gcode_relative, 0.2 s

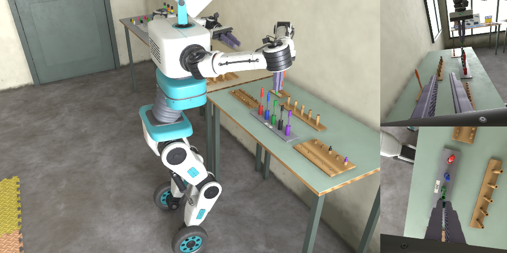R 415 -231 201, 0 0 -100, 99 16 0, 6. L 448 250 243, 20 -95 -24, -98 -21 0, 26. Base. Camera -386 -1405 890, 26 80 -54, 94 -34 -4

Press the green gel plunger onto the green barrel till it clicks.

T1 G91 G1 X-0.7 Y0.7 Z0.4 A0.0 B0.0 C0.0 S0.0
